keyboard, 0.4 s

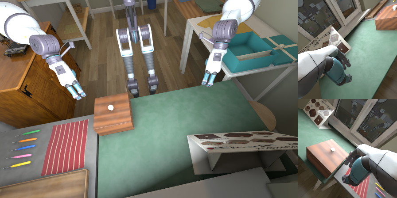R -405 540 434, 3 100 -2, 45 -4 -89, 38, tips 21 28 153, 34 87 154, 9 88 154. L 283 581 512, 0 100 0, 24 0 97, 28, tips 21 -34 153, 34 -82 155, 9 -82 155. Base. Camera 745, -6 83 56, 100 7 0

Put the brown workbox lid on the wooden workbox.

esc
